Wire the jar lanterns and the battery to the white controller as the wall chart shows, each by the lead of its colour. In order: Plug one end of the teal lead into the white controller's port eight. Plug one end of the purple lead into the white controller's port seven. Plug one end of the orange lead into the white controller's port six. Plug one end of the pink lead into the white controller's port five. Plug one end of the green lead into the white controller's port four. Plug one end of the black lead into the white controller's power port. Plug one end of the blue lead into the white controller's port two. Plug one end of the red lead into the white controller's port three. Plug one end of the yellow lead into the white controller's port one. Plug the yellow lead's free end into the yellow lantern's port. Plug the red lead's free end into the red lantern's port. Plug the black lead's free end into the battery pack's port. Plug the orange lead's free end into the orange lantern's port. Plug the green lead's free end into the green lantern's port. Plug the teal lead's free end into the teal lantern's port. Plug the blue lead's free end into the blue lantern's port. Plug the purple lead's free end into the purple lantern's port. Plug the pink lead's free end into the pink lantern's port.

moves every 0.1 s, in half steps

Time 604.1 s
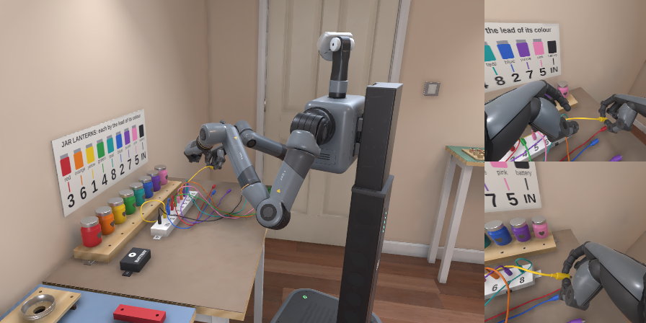C518 R468629606472584453434518573000t516535607i525556609m506545564r486542556e574621641 L459609580519580557593504464009t524474624i525433625m506465575r488467568e525624490

R549498465472510512500 L543526567525522495500
R543500468474508510500e557530484 L541528554521520495500
R534502475479508509500 L537530538517516496500
R523502483487506506500 L535534523
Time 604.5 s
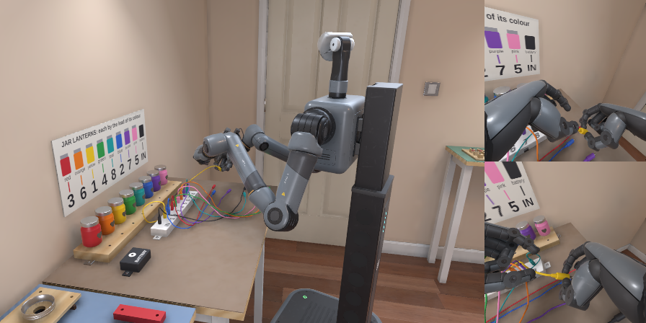C518 R476629600462572442437526573000t516535607i525556609m506545564r486542556e586628637 L468615590529571564588507452009t524474624i525433625m506465575r488467568e531628494

R514502490493502503500 L535536513504502501500
L528532504
L517524496500500500500
L507512497
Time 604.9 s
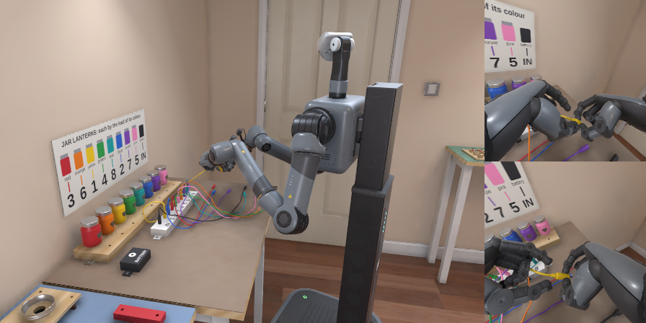C518 R477629599462571441437527573000t516535607i525556609m506545564r486542556e589629636 L473621591529570565588508452009t524474624i525433625m506465575r488467568e539630492

L502506498
R500500500
hold
hold
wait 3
